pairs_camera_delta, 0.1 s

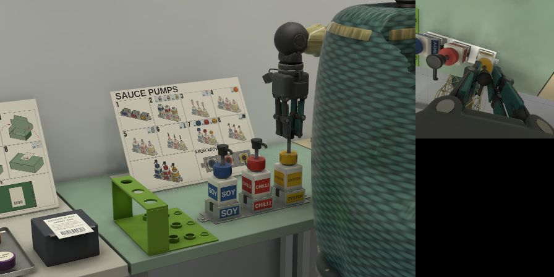R 210 -25 1777, 1 96 28, 87 -14 46, 25. Camera 660, -1 -96 -27

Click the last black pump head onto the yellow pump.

position x=+0 y=+3 z=+1 grip=-25
